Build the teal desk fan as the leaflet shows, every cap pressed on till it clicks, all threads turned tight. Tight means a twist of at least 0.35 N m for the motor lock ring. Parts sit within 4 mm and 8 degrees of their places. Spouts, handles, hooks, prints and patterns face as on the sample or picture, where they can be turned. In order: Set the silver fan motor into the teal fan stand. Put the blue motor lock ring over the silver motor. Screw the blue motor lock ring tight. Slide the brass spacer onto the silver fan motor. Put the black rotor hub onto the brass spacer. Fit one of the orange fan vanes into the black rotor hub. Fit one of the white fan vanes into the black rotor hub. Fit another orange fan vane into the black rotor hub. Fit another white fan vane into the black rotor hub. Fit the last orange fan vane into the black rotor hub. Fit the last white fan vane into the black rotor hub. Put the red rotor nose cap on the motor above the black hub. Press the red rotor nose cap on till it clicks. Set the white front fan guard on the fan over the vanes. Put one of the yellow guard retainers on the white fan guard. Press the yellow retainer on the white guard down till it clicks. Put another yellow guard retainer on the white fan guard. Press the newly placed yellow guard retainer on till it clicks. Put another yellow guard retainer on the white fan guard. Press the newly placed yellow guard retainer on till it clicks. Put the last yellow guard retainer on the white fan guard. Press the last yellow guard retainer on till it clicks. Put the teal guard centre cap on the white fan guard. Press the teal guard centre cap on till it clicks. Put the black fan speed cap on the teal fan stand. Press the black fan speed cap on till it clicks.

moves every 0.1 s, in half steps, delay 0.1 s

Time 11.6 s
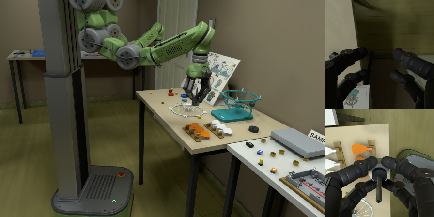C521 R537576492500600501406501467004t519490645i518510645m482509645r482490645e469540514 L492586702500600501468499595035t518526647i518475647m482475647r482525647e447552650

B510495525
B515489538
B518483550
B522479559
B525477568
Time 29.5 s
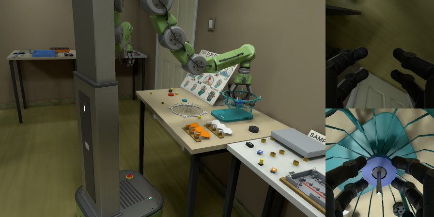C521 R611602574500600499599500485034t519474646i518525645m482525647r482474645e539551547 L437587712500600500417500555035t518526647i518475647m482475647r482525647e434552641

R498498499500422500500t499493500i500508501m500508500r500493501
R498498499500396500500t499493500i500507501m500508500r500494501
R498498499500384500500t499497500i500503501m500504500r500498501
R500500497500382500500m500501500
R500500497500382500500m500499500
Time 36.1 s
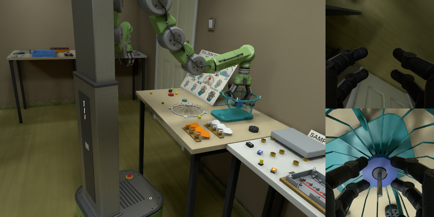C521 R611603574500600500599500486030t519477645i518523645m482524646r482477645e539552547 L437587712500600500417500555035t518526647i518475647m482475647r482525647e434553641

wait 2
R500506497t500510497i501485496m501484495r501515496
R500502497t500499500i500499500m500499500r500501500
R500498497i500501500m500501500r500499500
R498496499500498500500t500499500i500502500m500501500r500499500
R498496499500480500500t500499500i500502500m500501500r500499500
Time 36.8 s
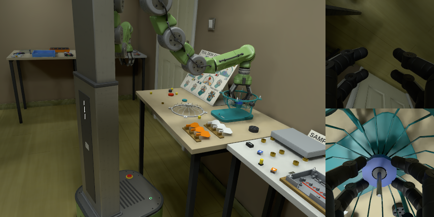C521 R611603574500600500599500484034t519474646i518524646m482526646r482475646e539552547 L437588712500600500417500555035t518526647i518475647m482475647r482525647e434553641

R498496499500454500500t500498500i500502500m500502500r500498500
R498496499500422500500t499495500i500506500m500506500r500495500
R498498499500396500500t499494501i500508501m500507500r500494501
R498498499500384500500t499494501i500505501m500506500
R497500498500382500500t500498501m500502500
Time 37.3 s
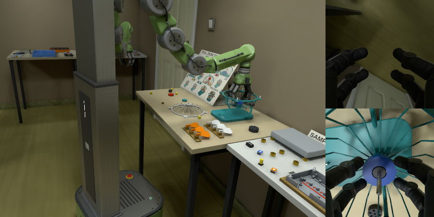C521 R611602574500600500590500544046t518469646i518531646m482531646r482469646e539551547 L437587712500600500417500555035t518526647i518475647m482475647r482525647e434553641

R500498497500382500500
R500500497500382500500
R498500499500382500500
R497500498500382500500
R498498499500382500500
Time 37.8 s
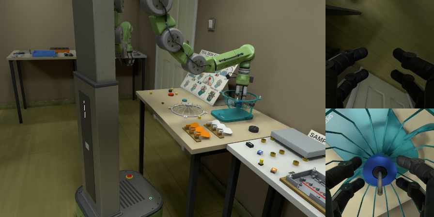C521 R611602574501600500505500600048t518467647i518532647m482533646r482468647e539550547 L437587712500600500417500555035t518526647i518475647m482475647r482525647e434553641

R500498497499382502500
R500498497500382500500
R498500499500382500500
R498500499500382500500
R498498499500382500500
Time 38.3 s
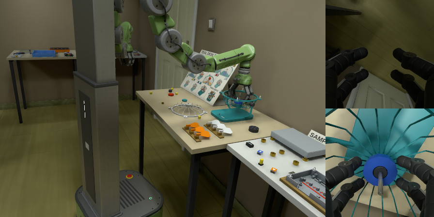C521 R611603574500600500416500554048t518468647i518532647m482533646r482468647e539549547 L437587712500600500417500555035t518526647i518475647m482475647r482525647e434553641

R497498498500382500500
R498498499500380500500
R498500499500382500500
R498500499500382500500
R500498497500382500500
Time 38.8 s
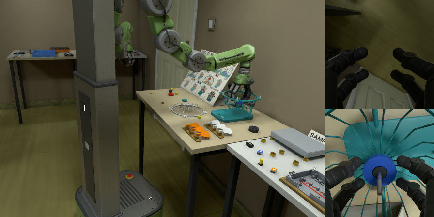C521 R610603574500600500412500452048t518468647i518532647m482533646r482468647e539547547 L437587712500600500417500555035t518526647i518475647m482475647r482525647e434553641

R500498497500382500500
R500498497500382500500
R498500499502382501500
R498498499502382501500
R498498499501382498500
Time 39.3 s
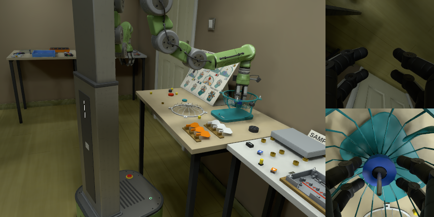C521 R611603574499600500499500400048t518468647i518532647m482533646r482468647e539544547 L437587712500600500417500555035t518526647i518475647m482475647r482525647e434553641

R498498499501382498500
R498500499500388500500
R500498497500430500500
R500500497500472500500
hold
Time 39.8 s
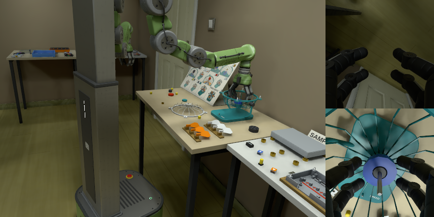C521 R611602574500600500574500432048t518468647i518532647m482533646r482468647e538542547 L437587712500600500417500555035t518526647i518475647m482475647r482525647e434553641

hold
R498500499t500503500i500497500m500498500r500503500
Rt500506500i500495500m500492500r500505500
R497500498m500490500r500505500
Rt500506500i500495500m500495500r500505500
Rt500503500i500495500m500501500r500505500
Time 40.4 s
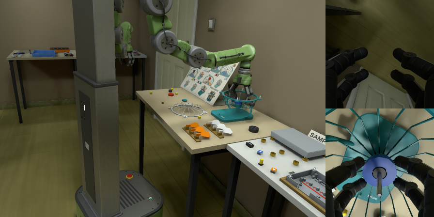C521 R610603574500600500574500433039t518472647i518528647m482526647r482472647e538542547 L437587712500600500417500555035t518526647i518475647m482475647r482525647e434553641

R498500499500504500500t500501500i500495500m500501500r500505500
R498502499500522500500t500506498i500493498m500491498r500507498
R498506499500546500500t500515495i500480493m500478493r500519493
R500508497500578500500t500523491i500469487m500468487r500530487
R500510497500602500500t500523491i500468486m500468487r500532486
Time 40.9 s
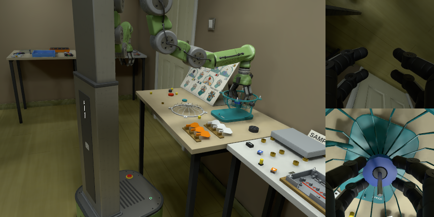C521 R610603574500600500557500418032t519476646i518525646m482524646r482476646e538543547 L437587712500600500417500555035t518526647i518475647m482475647r482525647e434553641

R500510497500616500500m500470487r500530487
R498510499500620500500
R498510499500620500500
R500510497502618501500
R500510497502618501500
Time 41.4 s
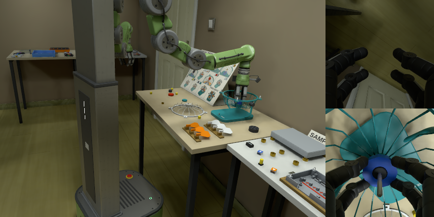C521 R610603574501600500459500409030t519477646i518524645m482523646r482477646e539546547 L437587712500600500417500555035t518526647i518475647m482475647r482525647e434553641

R500510497500618500500
R500510497500620500500
R500510497502618501500
R500510497502618501500
R500510497500618500500
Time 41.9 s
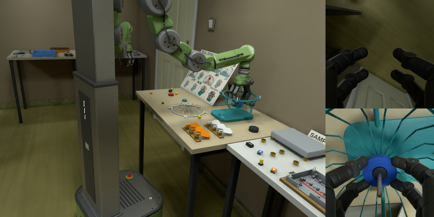C521 R611603574500600500401500490030t519477646i518524645m482523646r482477646e539548547 L437588712500600500417500555035t518526647i518475647m482475647r482525647e434553641

R498510499500618500500
R498510499500620500500
R500510497500620500500
R498510496500618500500
R498510496502618501500
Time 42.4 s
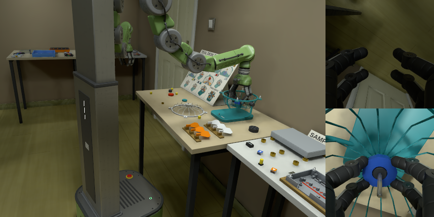C521 R611603574500600500442501582030t519477646i518524645m482523645r482477646e539549547 L437587712500600500417500555035t518526647i518475647m482475647r482525647e434553641

R497510498502618501500
R497510498500618500500
R498508499500620500500
R498508499500620500500
R498508499500618500500
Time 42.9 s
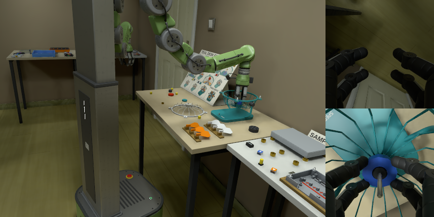C521 R611603574500600500543500590030t519477646i518523645m482523645r482477646e539550547 L437587712500600500417500555035t518526647i518475647m482475647r482525647e434553641

R498508499500618500500
R498508499502618501500
R498508499502620501500
R498508499500612500500
R498508499500572500500
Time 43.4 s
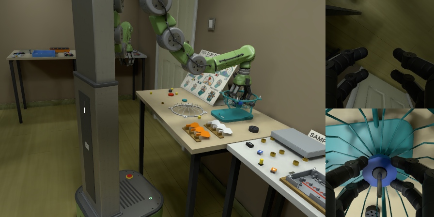C521 R611603574500600500600500508030t519477646i518523645m482523645r482477646e539551547 L437587712500600500417500555035t518526647i518475647m482475647r482525647e434553641

R498508499500528500500
hold
hold
R498504499t499516494i501477491m501477491r501523491
R498502499t500505498i500492498m500492498r500508498
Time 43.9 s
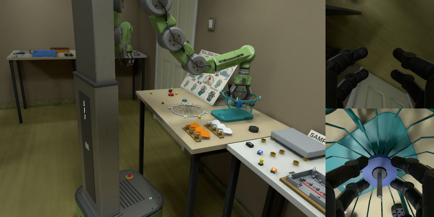C521 R611603574500600500599500486030t519477646i518524645m482523645r482477646e539551547 L437587712500600500417500555035t518526647i518475647m482475647r482525647e434553641

R498498499t500499500i500501500m500501500r500499500
R498496499500496500500t500499500m500501500r500499500
R498494499500478500500t500499500i500502500m500501500r500499500
R498496499500454500500t500499500i500502500m500501500r500499500
R498496499500422500500t500495500i500505500m500505500r500495500
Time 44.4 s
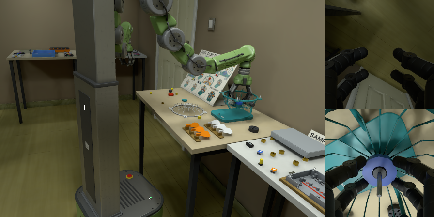C521 R611603574500600500600500502036t520474646i518526646m482526646r482474646e539551547 L437587712500600500417500555035t518526647i518475647m482475647r482525647e434553641

R498496499500398500500t499493500i500507500m500507500r500493500
R498498499500384500500t499493500m500508500r500495500
R498500499500382500500t499497500i500503500m500504500
R498500499502382501500i500500501
R498498499500382500500m500499501
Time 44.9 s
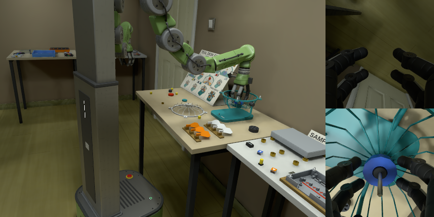C521 R610603574500600500553500585049t519467646i518533646m482533646r482468646e539550547 L437587712500600500417500555035t518526647i518475647m482475647r482525647e434553641

R500498497500382500500
R500498497500382500500
R498500499500382500500
R498500499500382500500
R498498499500382500500
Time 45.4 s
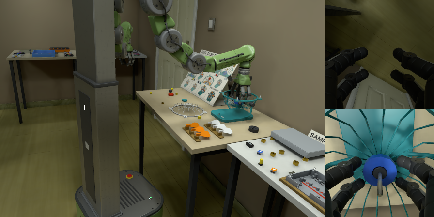C521 R610603574500600500452500588049t519467646i518532647m482532647r482468646e539549547 L437587712500600500417500555035t518526647i518475647m482475647r482525647e434553641

R500498497500382500500
R497500498500382500500
R498498499500382500500
R498500499500382500500
R500498497500382500500
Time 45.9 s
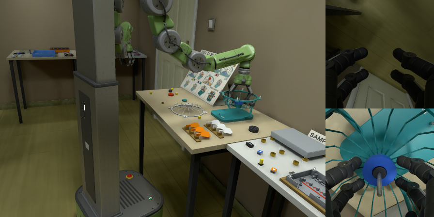C521 R610603574500600500400500501049t519467646i518532647m482532647r482468646e539547547 L437587712500600500417500555035t518526647i518475647m482475647r482525647e434553641

R500498497500382500500
R498498499500382500500
R498500499500382500500
R498500499500382500500
R498498499502384501500
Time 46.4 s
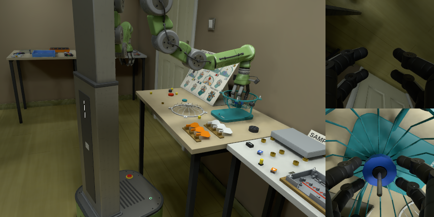C521 R610603574500600500450500413049t519467646i518532647m482532647r482468646e538545547 L437587712500600500417500555035t518526647i518475647m482475647r482525647e434553641

R498498499502384501500
R500498497501382498500
R500500497501382498500
R498500499500382500500
R498498499500390500500
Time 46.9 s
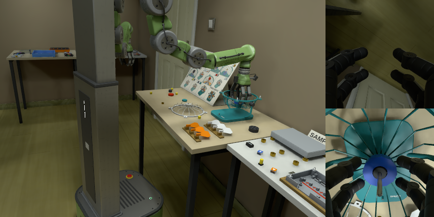C521 R611603574500600500550500414049t519467646i518532647m482532647r482468646e538542547 L437587712500600500417500555035t518526647i518475647m482475647r482525647e434553641

R497498498500428500500
hold
hold
hold
R501500498t500505501i500495500m500494500r500505501
R501502498t500510501r500510501
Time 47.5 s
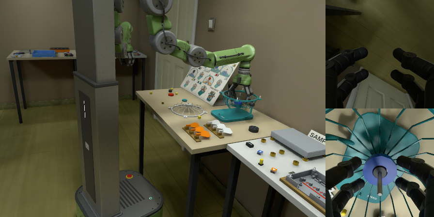C521 R610603574500600500575500434047t519468646i518531647m482531647r482469646e538541547 L437587712500600500417500555035t518526647i518475647m482475647r482525647e434553641

Rt500510500i500495500r500504500
Rt500506500i500495500m500494500r500505500
Rt500500499i500495500m500499499r500500499
R500500497t500508498i500491498m500490497r500510498
R500506497t500520493i500476491m500473490r500526490
R498512499t500531487i500463482m500461481r500540481
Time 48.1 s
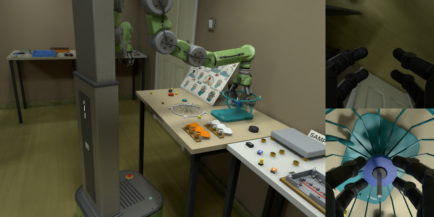C521 R611603574500600500575500433034t519475647i518524647m482526646r482475646e538541547 L437587712500600500417500555035t518526647i518475647m482475647r482525647e434553641

R498518499t500530486i500464482m500461481r500539480
R498524499t499525489i500468485m500465484r500535483
R500524497t499522491i500470487m500469487r500532486
Rt499520492i500472488m500470488r500530487
Rm500471488
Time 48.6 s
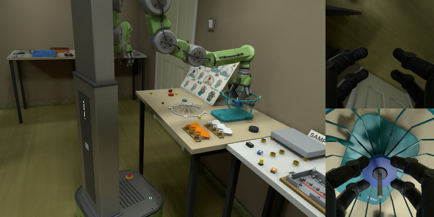C521 R611603574501600500574499433028t520479646i518523646m482523645r482477646e539541547 L436587712500600500417500555035t518526647i518475647m482475647r482525647e434553641

Rt499519492i500473489m500472489r500529488
R500524497500502503500i500474489r500528488
R500524497500520503500
R500524497502542501500t499520492i500473488m500471489r500529488
R500524497502560501500t499521492i500472488m500470488r500530487
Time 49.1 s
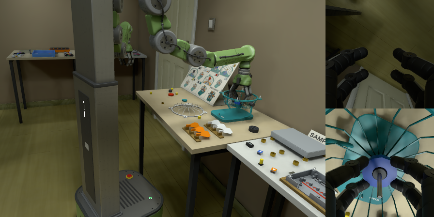C521 R611603574501600500564500423028t520478645i518522645m482523645r482477646e539542547 L436587712500600500417500555035t518526647i518475647m482475647r482525647e434553641

R500524497500568503500i500471487r500531486
R498524499500570503500
R498524499500570500500r500531487
R498524499502570501500i500472488
R500524497502570501500
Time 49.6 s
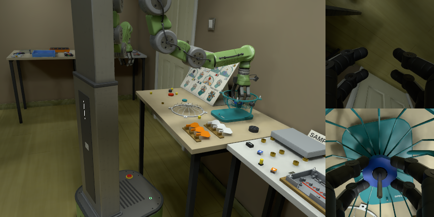C521 R611603574501600500509500400028t520478645i518522645m482524645r482477646e539543547 L436587712500600500417500555035t518526647i518475647m482475647r482525647e434553641

R500524497500570503500
R498524499500570503500
R498524499502570501500
R498526499500570500500
R500526497500570500500t499520492i500472488m500470488r500529487
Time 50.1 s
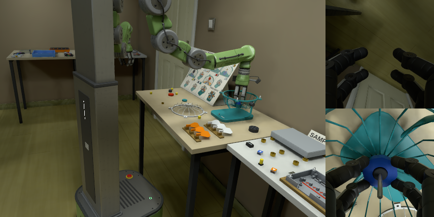C521 R611604574501600500449500414028t520479645i518523646m482524645r482477645e539545547 L436587712500600500417500555035t518526647i518475647m482475647r482525647e434553641

R500524497502570501500
R498526496502570501500
R498526499502572501500
R498524499500572500500
R497524498499570502500
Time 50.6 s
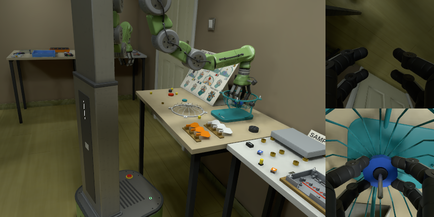C521 R611604574501600500408501460028t520479645i518523645m482524645r482478645e539546547 L436587712500600500417500555035t518526647i518475647m482475647r482525647e434553641

R498524499500570500500t499521492i500470488m500469488r500530487
R498524499500570500500
R497524498500570500500
R498526499502570501500
R498526499502570501500
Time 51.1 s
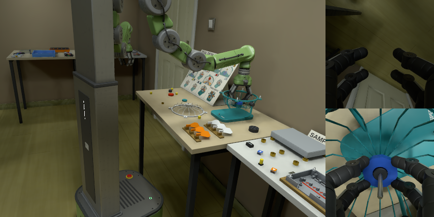C521 R611604574501600501404500527028t520479645i518524645m482524645r482478645e539547547 L436587712500600500417500555035t518526647i518475647m482475647r482525647e434553641

R498526499499570502500
R498526499499570502500
R498526499499570502500
R498526499500570500500
R498526499500570500500
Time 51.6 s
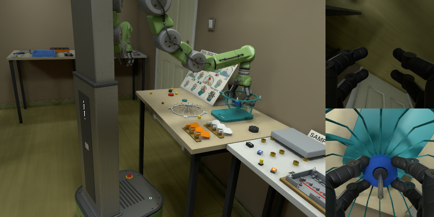C521 R611604574501600500433500574028t520479645i518523645m482524645r482478645e539548547 L436587712500600500417500555035t518526647i518475647m482475647r482525647e434553641

R498526499499570502500
R498526499499570502500
R498526499499572502500
R498526499499572502500
R498526499500570503500
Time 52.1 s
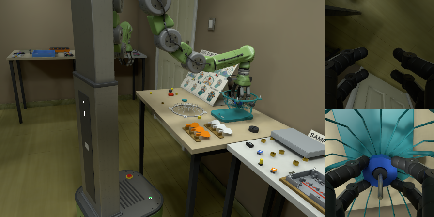C521 R611604574501600500489500599028t520479645i518523645m482524645r482478645e539549547 L436587712500600500417500555035t518526647i518475647m482475647r482525647e434553641

R500526500500570503500
R498526499499570502500t498520492i500472488m500471489r500529488
R498526499499570502500
R498526499499570502500
R500526497500570503500
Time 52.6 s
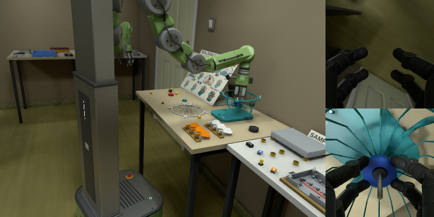C521 R611604574501600500549500587028t520478645i518523645m482523645r482477646e539550547 L436587712500600500417500555035t518526647i518475647m482475647r482525647e434553641

R500526497500570503500t499521492i500471488m500470488r500530487
R500526497500572503500
R500526497499572502500
R500526497500568503500
R500526497500554503500
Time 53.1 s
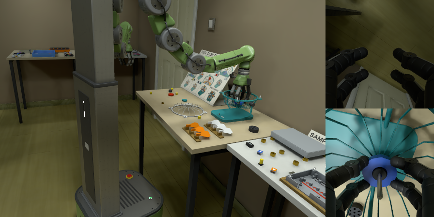C521 R611604574501600500590499545028t520478646i518522645m482523645r482477646e539550547 L436587712500600500417500555035t518526647i518475647m482475647r482525647e434553641

R504504498500478500500
hold
hold
Ri500471487r500532486
hold
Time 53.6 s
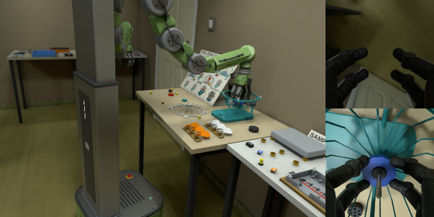C521 R611604574501600500585499552027t521479646i518522645m482522645r482477646e539550547 L437587712500600500417500555035t518526647i518475647m482475647r482525647e434553641

R500508500t497519493i500473489m500474490r500529488
R500514500i500475489r500528489
R500516500502500501500t498518493i500475490m500475491r500527489
R500516497502506501500t498518493i500476490m500476491
R500516497499510502500
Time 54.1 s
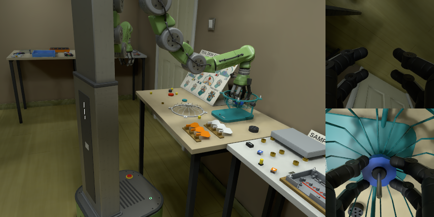C521 R611604574501600500586499550028t520478646i518522646m482522645r482477646e540550547 L436587712500600500417500555035t518526647i518475647m482475647r482525647e434553641

R498516499499512502500
R498516499502514501500
R500516497502516501500t498519493i500475490m500474490r500528489
R500516497500516503500
R498516499500516503500t499521492i500473489m500473489r500529488
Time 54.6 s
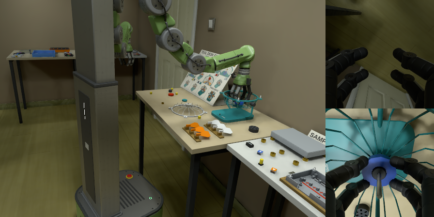C521 R611604574501600499591499541028t519477646i518522645m482522645r482477646e540550547 L436587712500600500417500555035t518526647i518475647m482475647r482525647e434553641

R498516499502516501500
R500516497502514501500m500472489r500530487
R500516497500512503500
R500516497500512503500
R498516499502512501500
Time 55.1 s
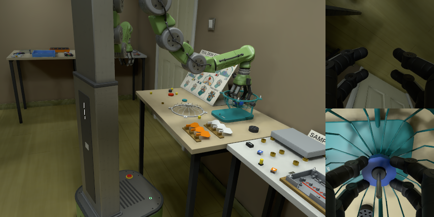C521 R611604574501600499593499536028t520477646i518522646m482522645r482477646e540550547 L436587712500600500417500555035t518526647i518475647m482475647r482525647e434553641

R500516497502512501500
R500516497500512503500
R500516497500512503500
R498516496500512500500
R498516496502514501500
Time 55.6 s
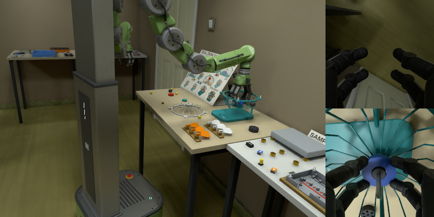C521 R611604574501600500595499532028t520477646i518522646m482522645r482477646e540550547 L436587712500600500417500555035t518526647i518475647m482475647r482525647e434553641

hold
R498516496500512503500
R498516496499514502500
hold
R498516496502512501500
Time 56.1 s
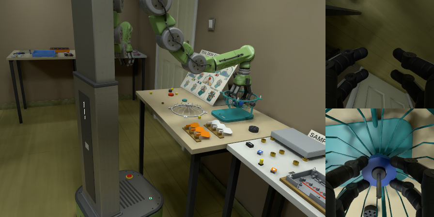C521 R611604575501600499596499529029t520477646i518522646m482522645r482477646e540550547 L436587712500600500417500555035t518526647i518475647m482475647r482525647e434553641

R498516496502514501500
R498516496500514503500
R498516496500514503500
R501502498500500500500
hold
